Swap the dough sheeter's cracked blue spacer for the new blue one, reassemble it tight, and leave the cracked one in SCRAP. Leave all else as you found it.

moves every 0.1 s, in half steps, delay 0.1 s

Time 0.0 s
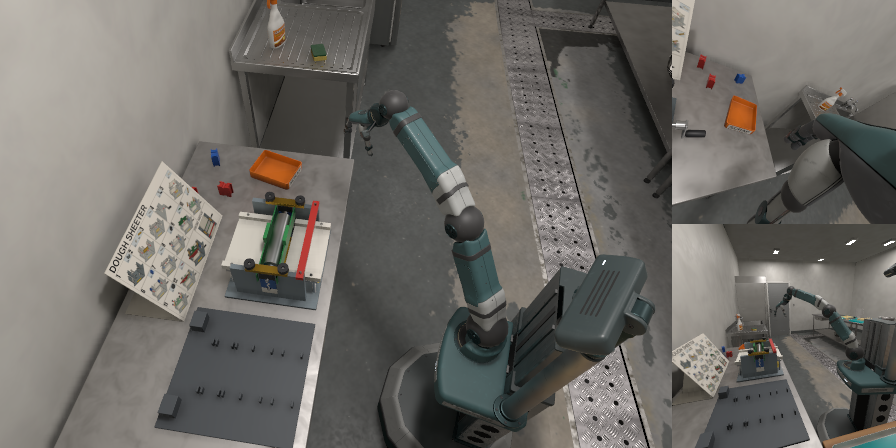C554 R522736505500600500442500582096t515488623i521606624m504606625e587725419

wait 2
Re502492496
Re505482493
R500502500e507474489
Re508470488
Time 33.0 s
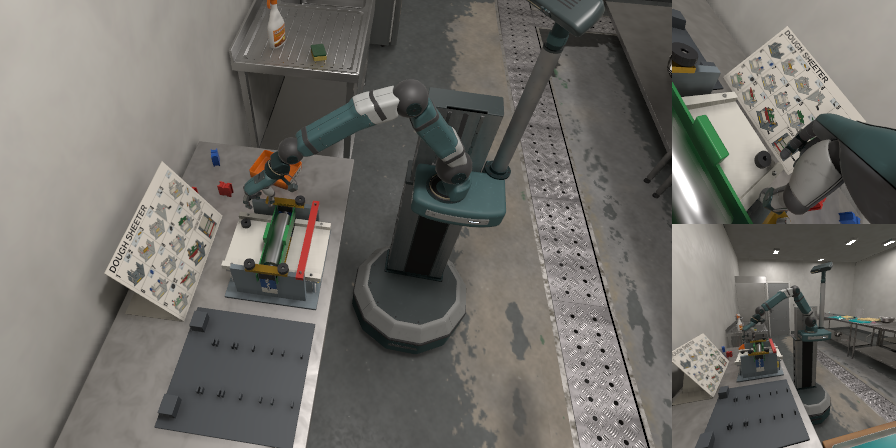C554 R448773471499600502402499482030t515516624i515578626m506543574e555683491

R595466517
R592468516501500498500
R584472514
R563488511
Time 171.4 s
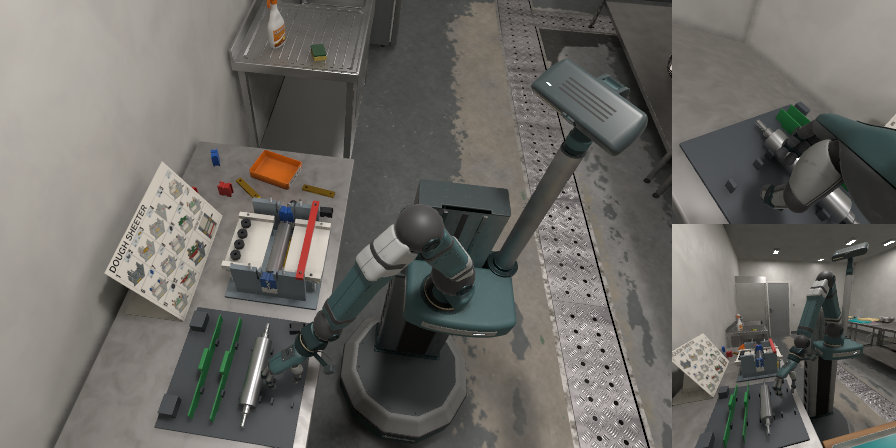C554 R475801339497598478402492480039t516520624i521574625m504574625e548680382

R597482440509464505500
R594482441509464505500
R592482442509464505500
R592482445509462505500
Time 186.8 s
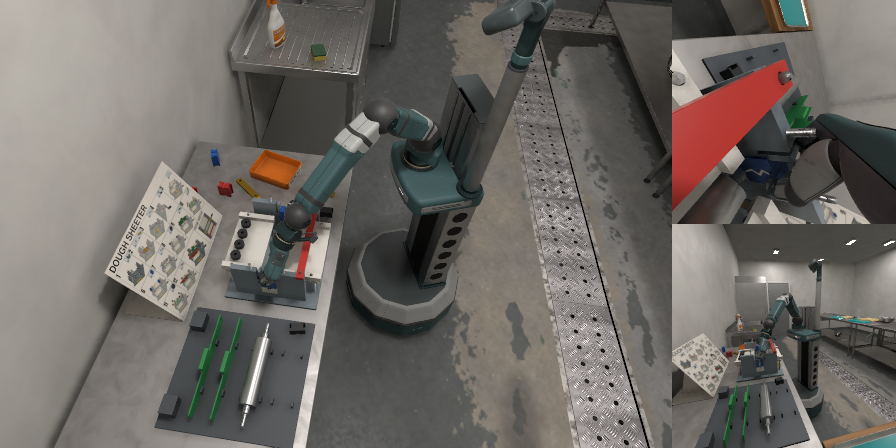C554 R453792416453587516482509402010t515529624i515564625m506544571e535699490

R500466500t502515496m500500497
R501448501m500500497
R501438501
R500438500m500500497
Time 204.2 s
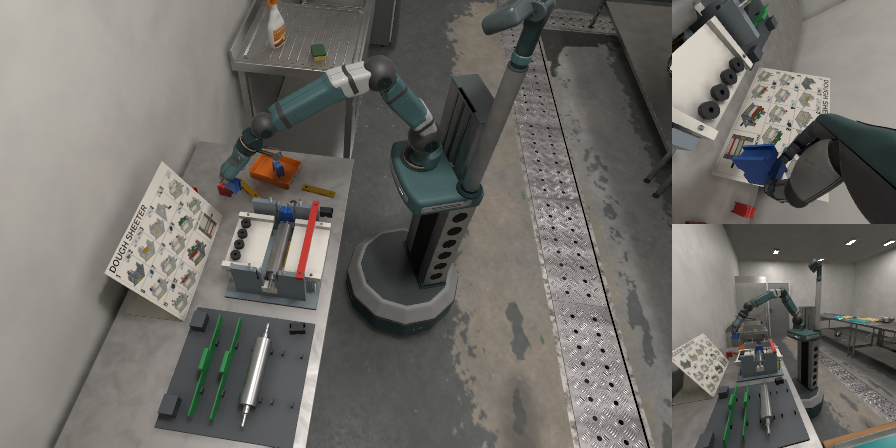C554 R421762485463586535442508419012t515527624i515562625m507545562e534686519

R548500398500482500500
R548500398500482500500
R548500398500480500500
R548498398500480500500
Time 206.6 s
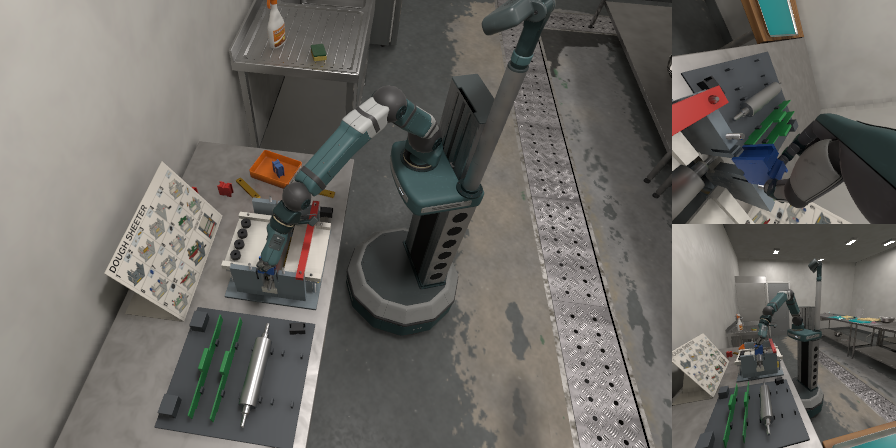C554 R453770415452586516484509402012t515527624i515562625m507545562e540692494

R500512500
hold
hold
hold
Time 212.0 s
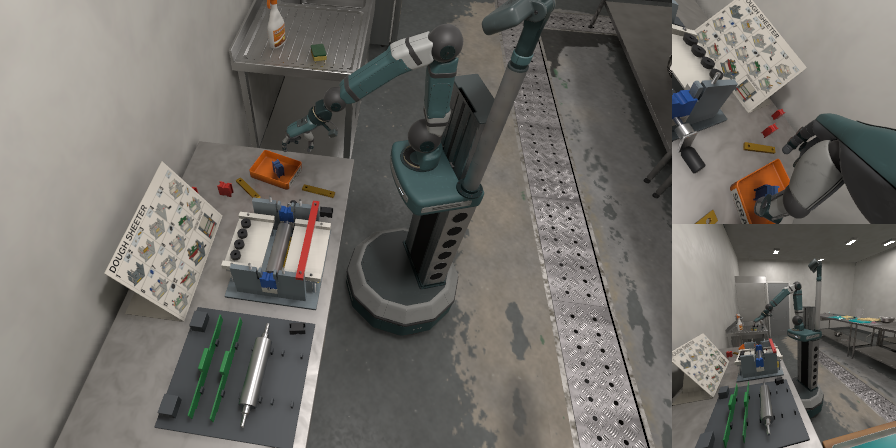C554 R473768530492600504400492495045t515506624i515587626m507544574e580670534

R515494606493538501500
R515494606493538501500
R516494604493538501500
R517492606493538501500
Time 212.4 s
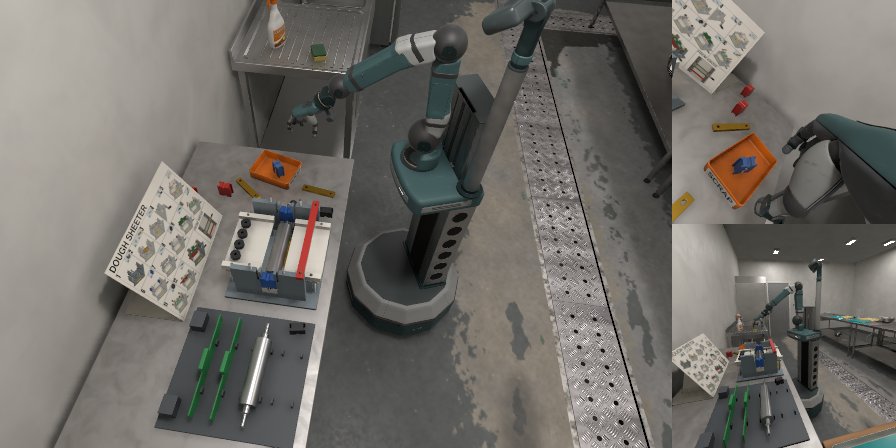C554 R476766550492600499403492523045t515506624i515587626m507544574e583670533

R517492606494538503500
R517492606493538504500
R517492608493538504500
R519492610493538504500
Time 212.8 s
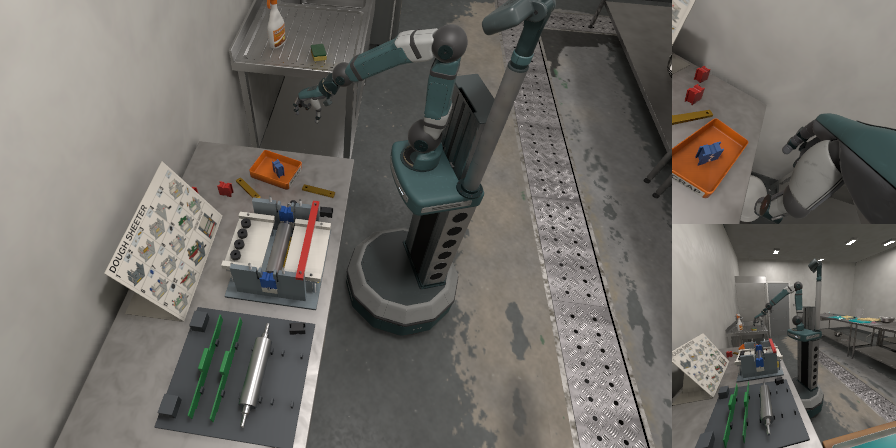C554 R479765570489599495413493549045t515506624i515587626m507544574e582670533

R520494611493538504500
R521494613493538504500
R523492614493538504500
R524492619493538507500
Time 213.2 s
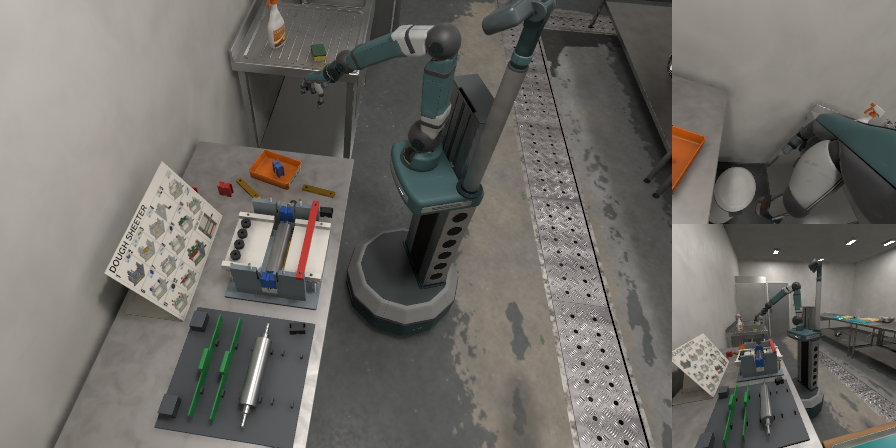C554 R482763592485598492430495571045t515506624i515587626m507544574e578670536

R524494619493538507500
R524494622493536507500
R525492620495534507500
R525492620494534508500
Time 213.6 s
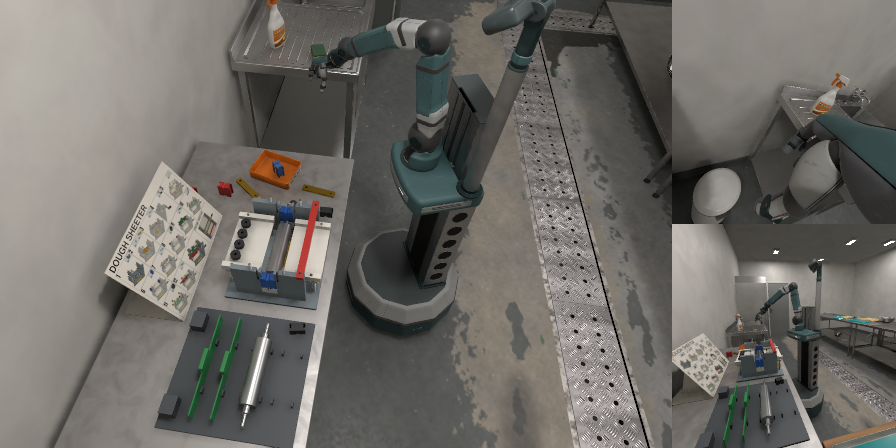C554 R486762615478597491451497587045t515506624i515587626m507544574e572671542

R524494613494532508500
R522498604495528507500
R517508582497520506500
R512524552498512504500
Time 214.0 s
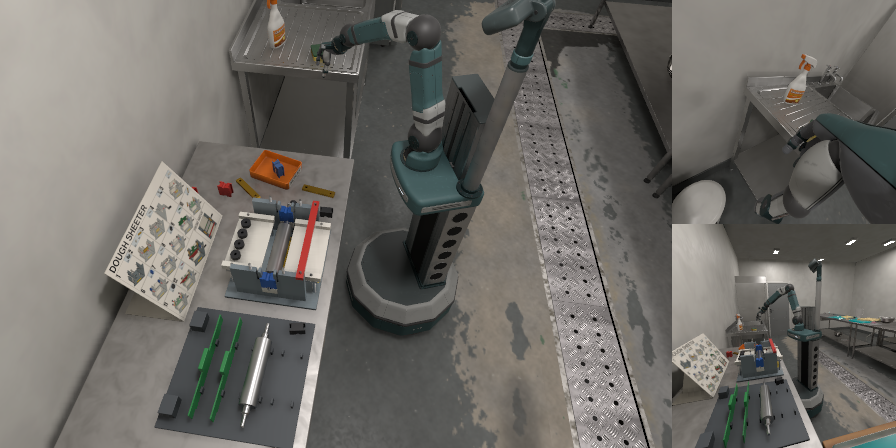C554 R490760637471595492472500596045t515506624i515587626m507544574e566673552

R507528526501506501500
hold
R503504503
hold
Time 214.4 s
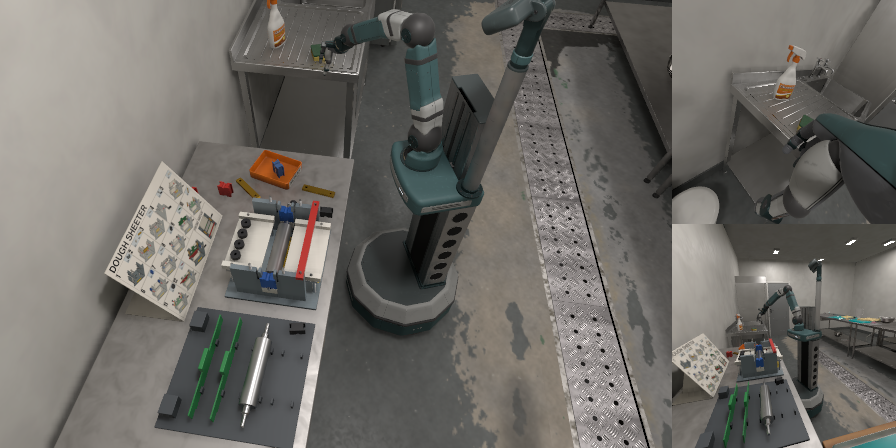C554 R492765644469595493478500598045t515506624i515587626m507544574e564675557

hold
B500500502
B499500507
B499500516
B498500525
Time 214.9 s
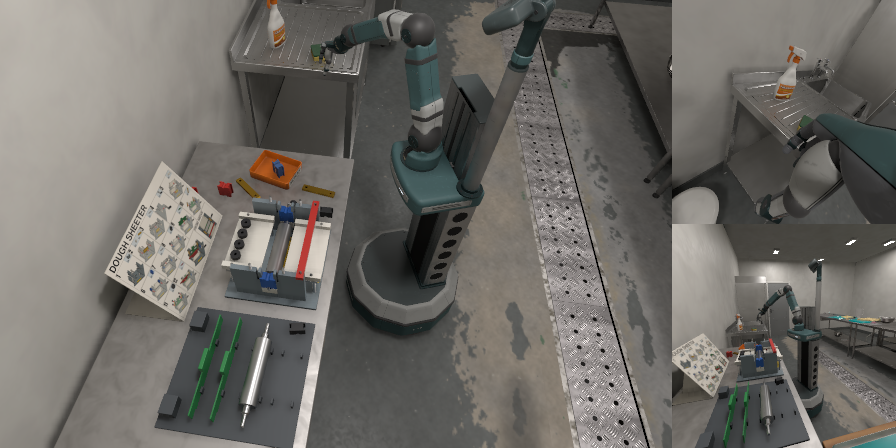C554 R492765644469595493478500597045t515506624i515587626m507544574e564675557

R499500498500500500500 B497500534
B496500542
B496500550
B496500556
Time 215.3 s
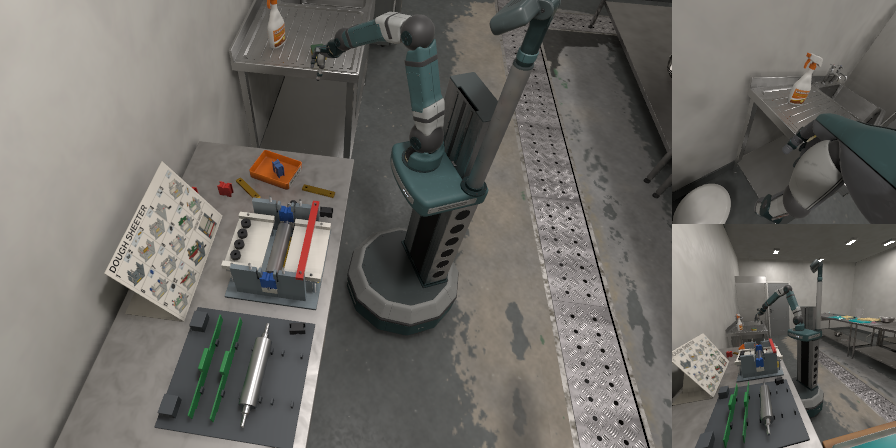C554 R483765634469595490468500595045t515506624i515587626m507544574e563675554

R499500498 B495500562
B494500568
B494500573
B494499578
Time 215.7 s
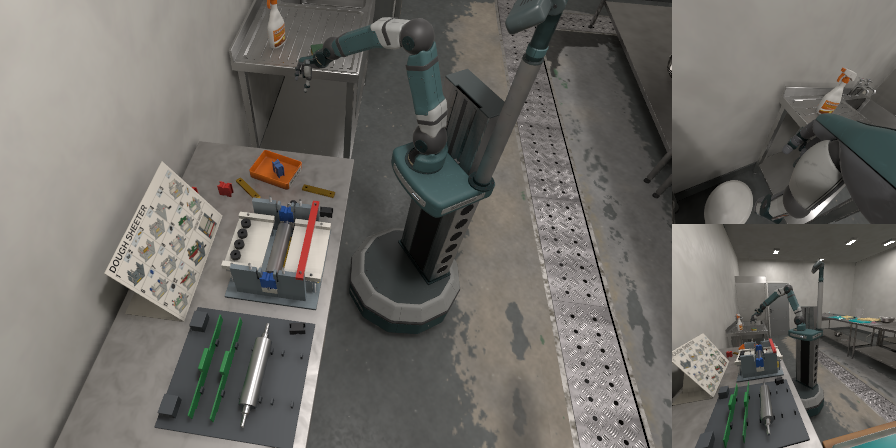C554 R471765616471595485454500589045t515506624i515587626m507544574e563675549

R497500499 B494499581
B493499584
B493499584
B493499586
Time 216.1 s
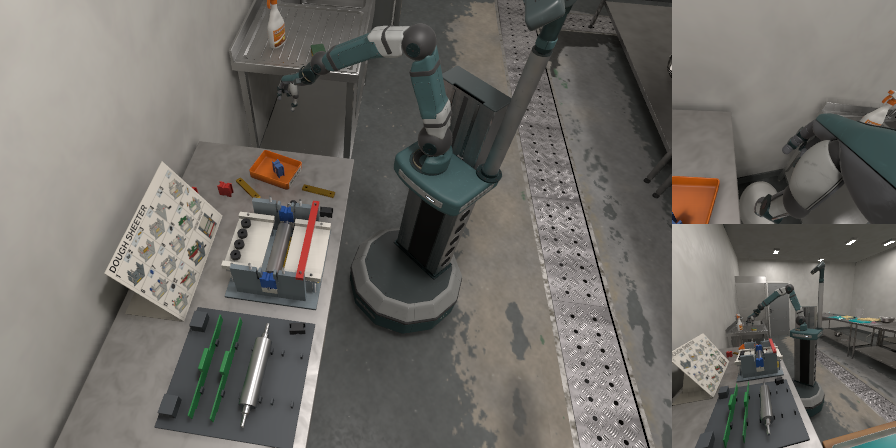C554 R459765586475595479435500576045t515506624i515587626m507544574e563675542

B493499586
B493499585
B493499583
B493499580
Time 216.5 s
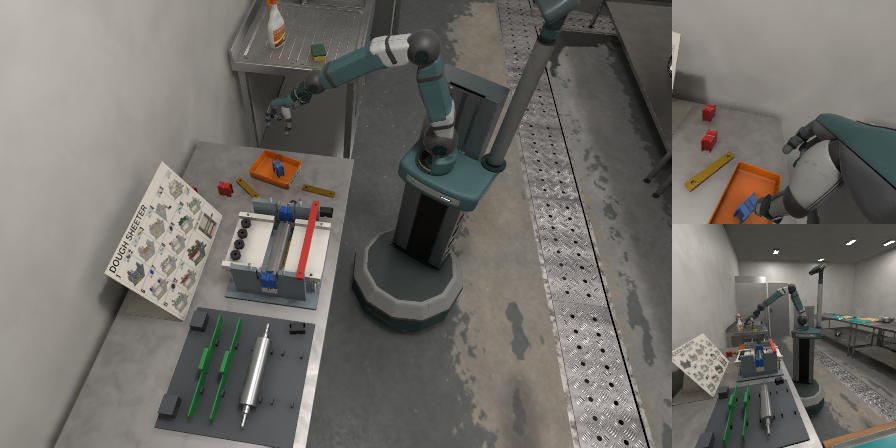C554 R453765547482595473417500555045t515506624i515587626m507544574e566675534

B494500576
B494500572
B495500566
R500500500 B495500561
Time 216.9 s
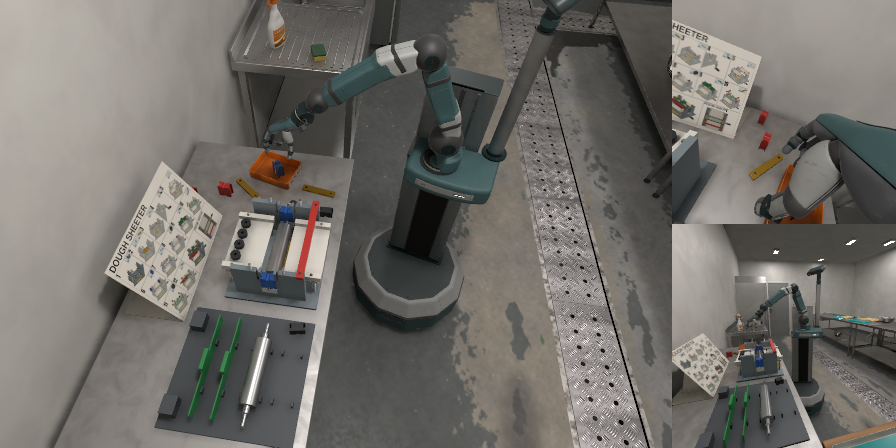C554 R457765516489595470406500535045t515506624i515587626m507544574e570675529

B496500555
R500500500 B496500547
B497500539
B497500531
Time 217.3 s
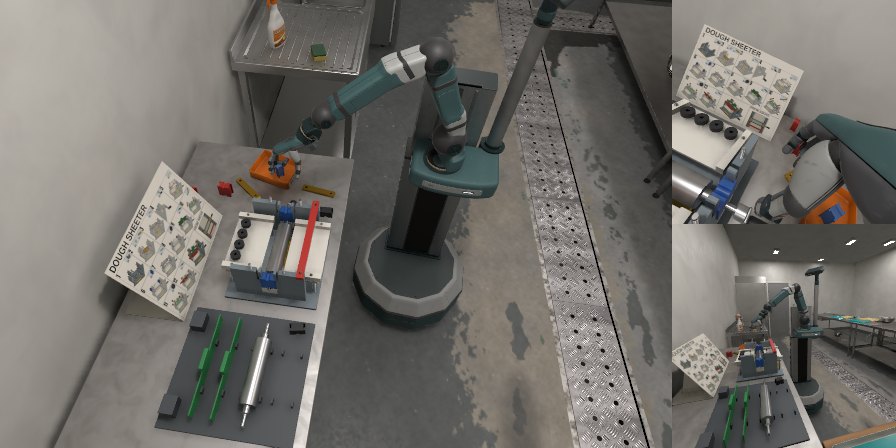C554 R463765497493595469402500521045t515506624i515587626m507544574e573675525

R500500500 B498500523
B499500515
R499500502
B504500501
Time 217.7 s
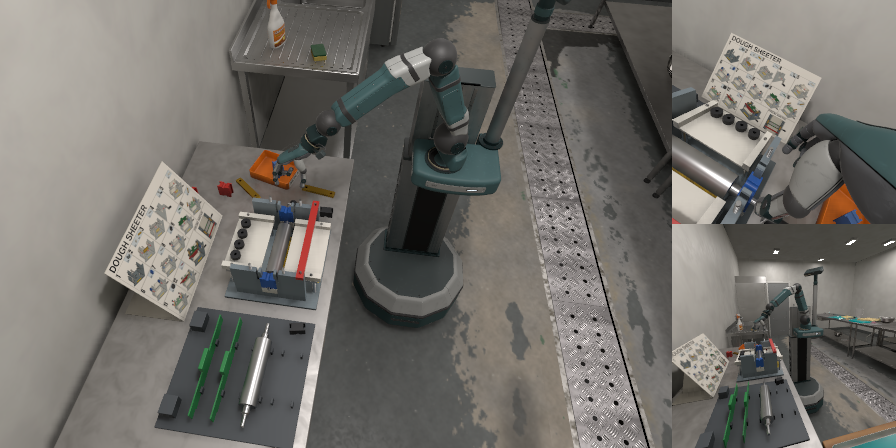C554 R469765486496595468401500512045t515506624i515587626m507544574e575675524

B511500499
B520500499
B528500500
B536500500
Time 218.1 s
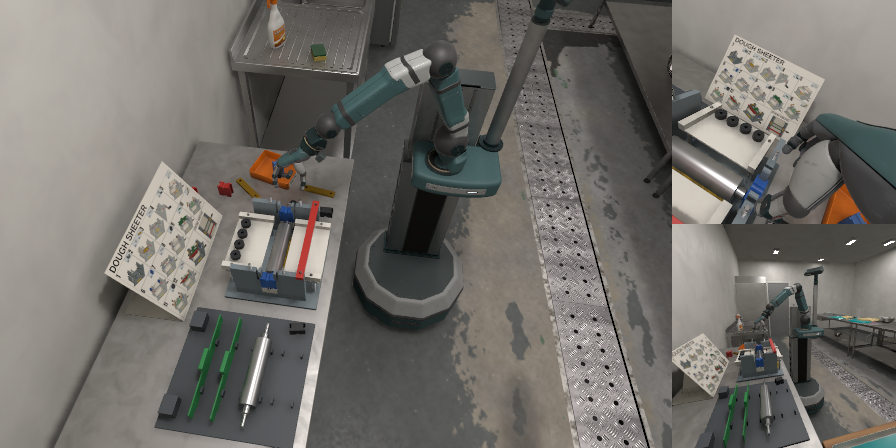C554 R468765482496595468401500512045t515506624i515587626m507544574e574675520

B543500500
B550500500
B556500501
B561500501
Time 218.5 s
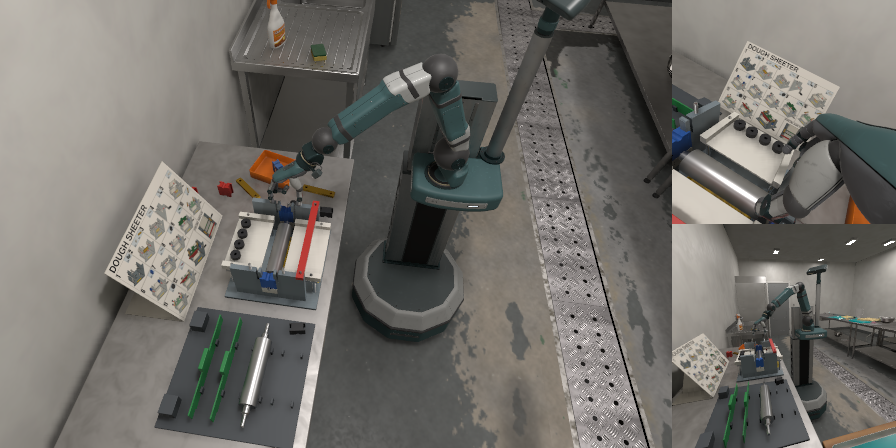C554 R466765464496595468401500512045t515506624i515587626m507544574e572675502

B565500501
B569500500
B571500500
B573500500
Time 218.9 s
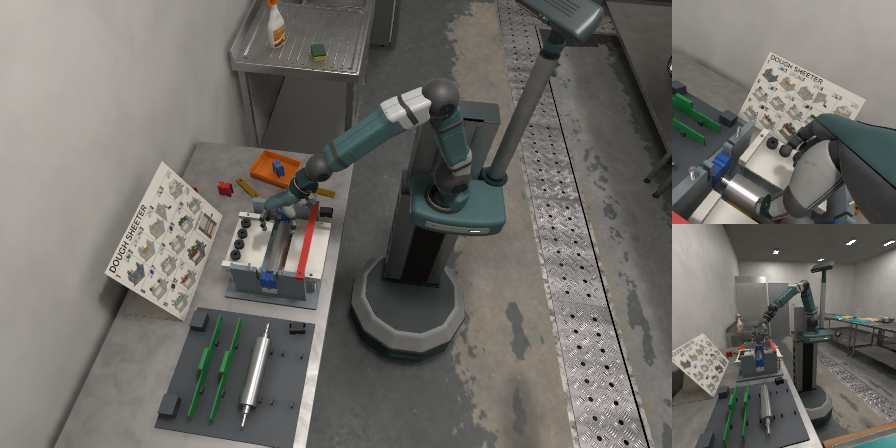C554 R463765441496595468401500512045t515506624i515587626m507544574e569675476

B574500501
B573500501
B572500500
B569500500
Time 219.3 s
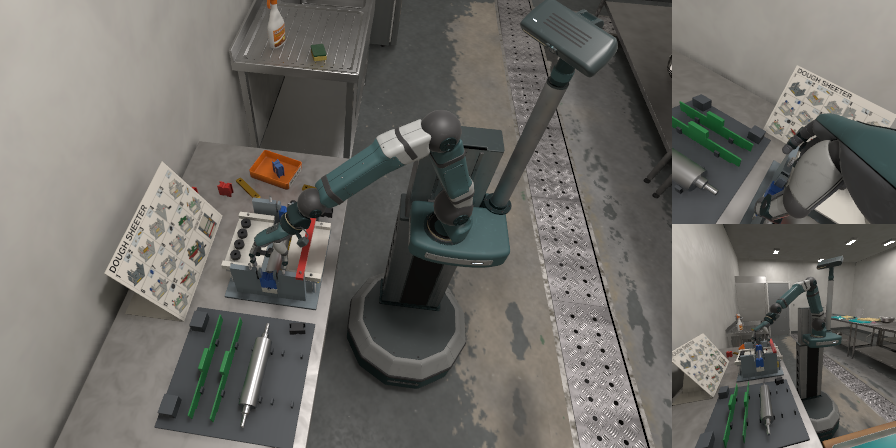C554 R459765406496595468401500512045t515506624i515587626m507544574e565675445

B567500500
B562500500
B557500500
B551500501
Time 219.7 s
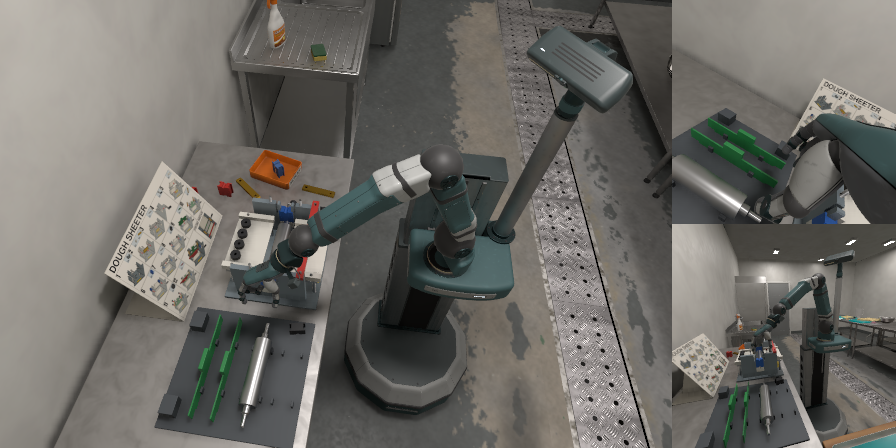C554 R455765378496595468401500512045t515506624i515587626m507544574e561675417

B545500501
B538500500
B530500500
B522500500
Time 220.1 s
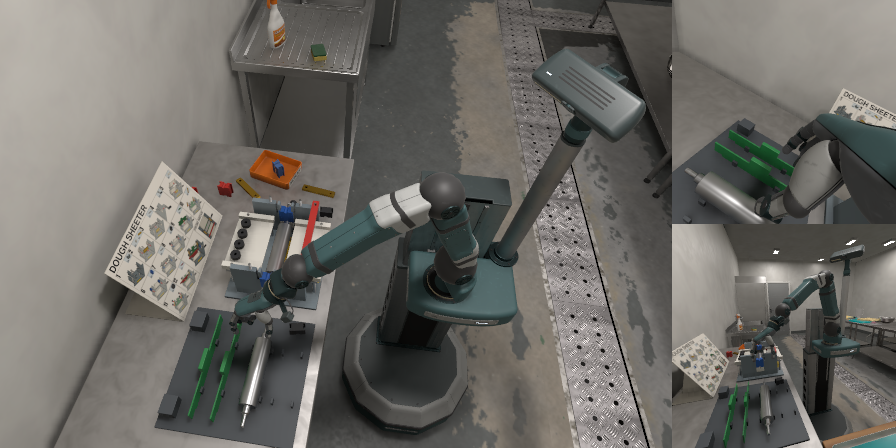C554 R453765360496595468401500512045t515506624i515587626m507544574e559675398

B514500500
hold
hold
hold
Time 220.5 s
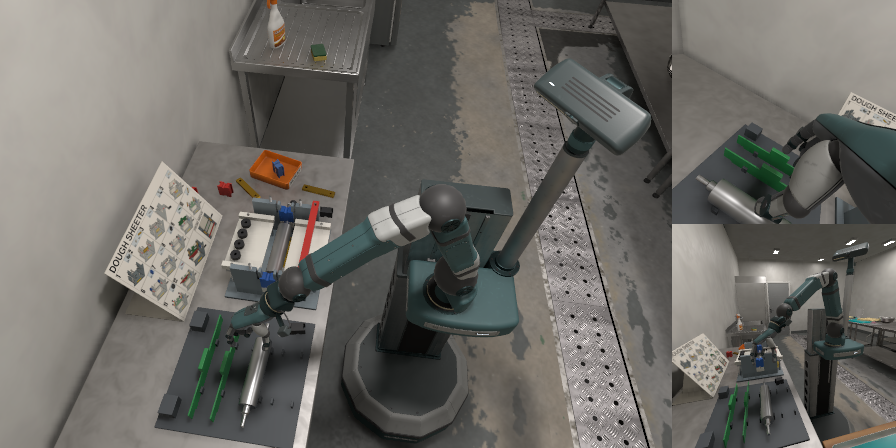C554 R452765352496595468401500512045t515506624i515587626m507544574e558675391

hold
hold
hold
hold
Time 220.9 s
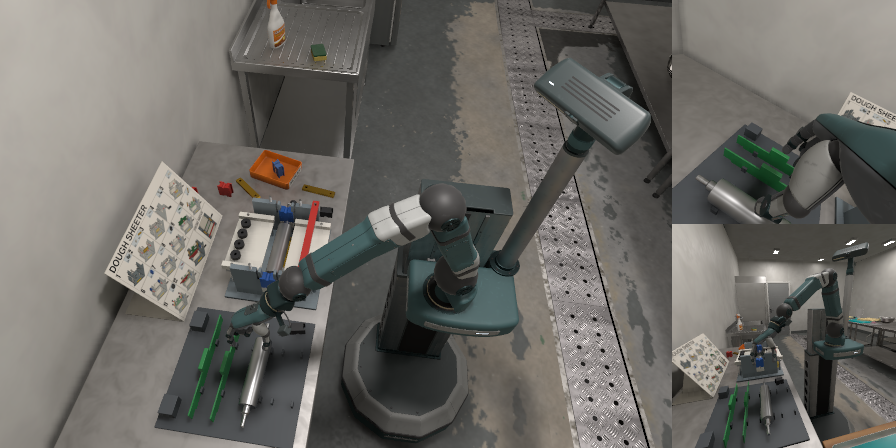C554 R452765352496595468401500512045t515506624i515587626m507544574e558675391

Rt500499500i500501500m500500501
Rt500495500i501506500m499501511
Rt500489500i504512500m498510532
Rt500485499i505513500m498539547
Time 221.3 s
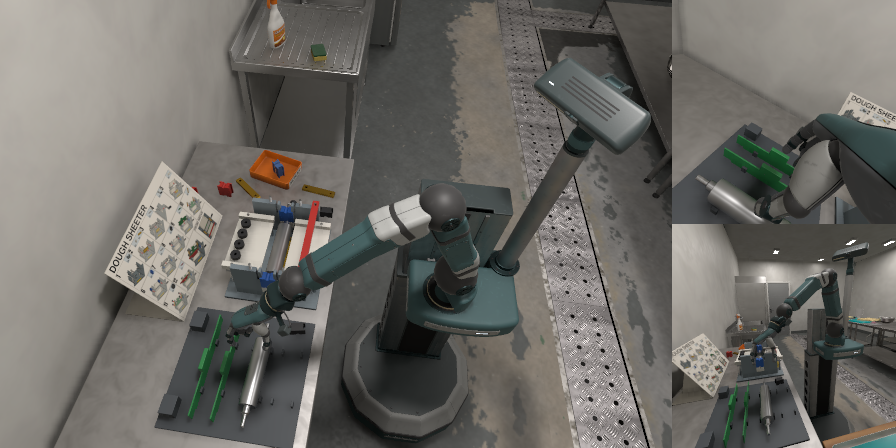C554 R452765352496595468401500512045t515506624i515588626m506544575e558675391

Rt500486499i505512499m498559539
Ri503507499m500546520
Rm500528503
Rm500513500
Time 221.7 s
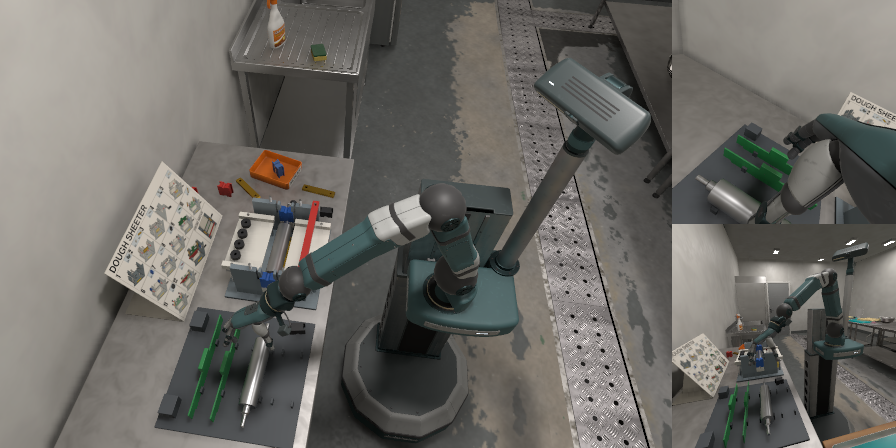C554 R452765352496595468401500512096t515489623i521604625m504594626e558675391

Rm500508500
Ri500501500
R500508500t500514501i500487501m500489499
R497526501t500517501i500485501
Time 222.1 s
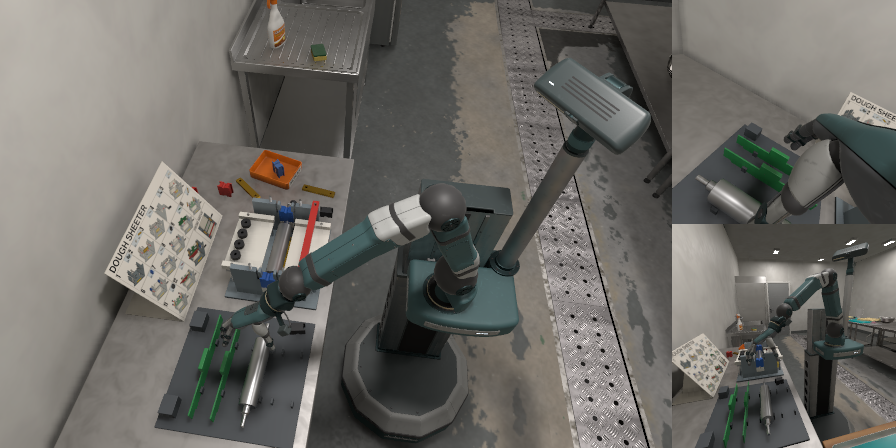C554 R452765352496595468401500512096t515488623i521605624m504606626e558675391

R497550501t500515501m500489500
R496572500t500502500i500501499m500499500
R497588501t500507500i500497500m500495500
R499596502t500502500i500496500m500495500
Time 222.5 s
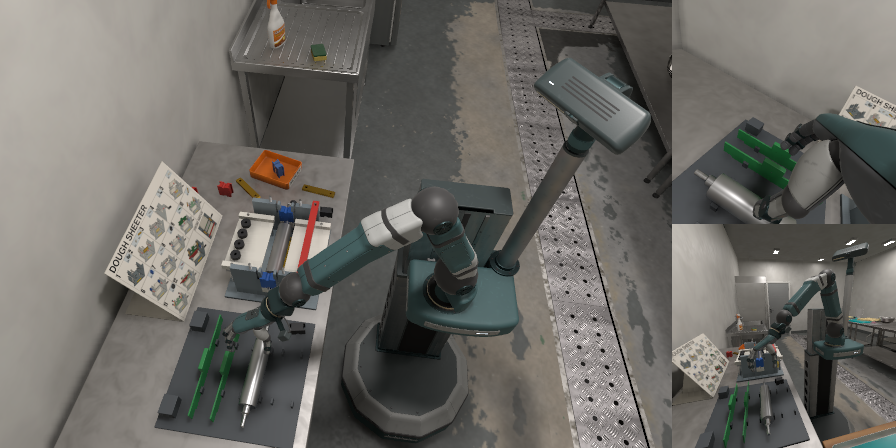C554 R451774352496595468401500512075t515504624i521591625m504594625e553677390

R499596502t500503500
R500592500t500502500i500498500m500499500
R500580500t500499500m500498500
R500560500t500499500m500498500
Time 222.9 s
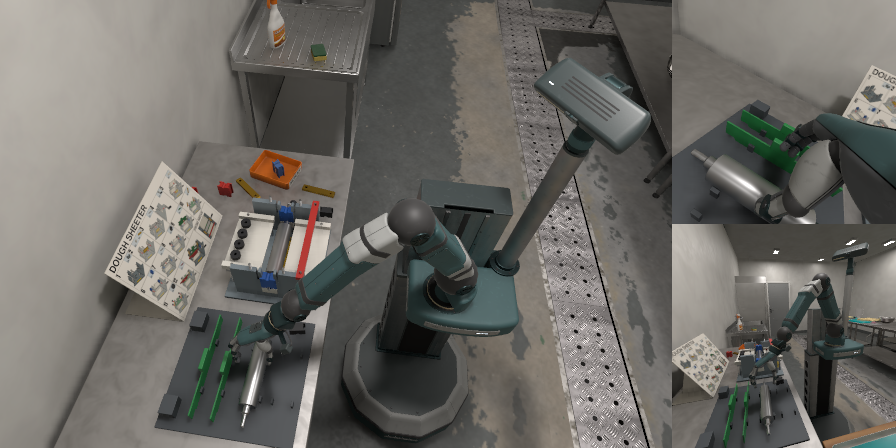C554 R451794353496595468401500512068t515506624i521588625m504590625e542683387

R501540503t500499500
R501518503
hold
R500500500
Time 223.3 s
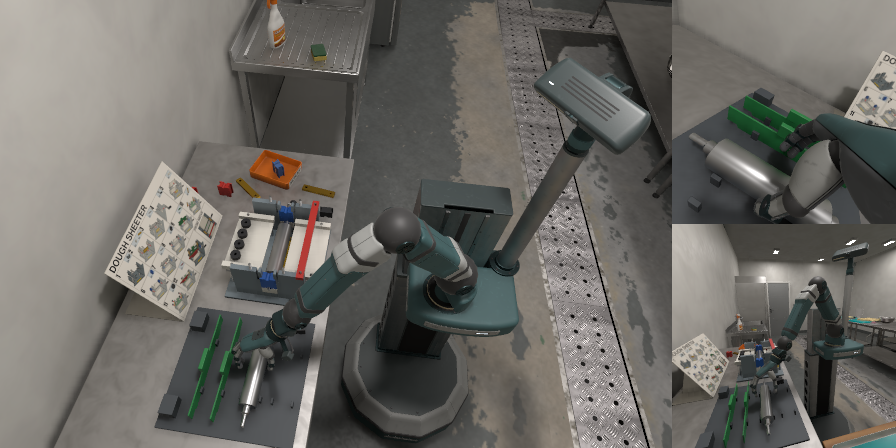C554 R451803353496595468401500512067t515506624i521588625m504588625e537687385

hold
R498506499
R496522500498502499500
R496538500
R496548500
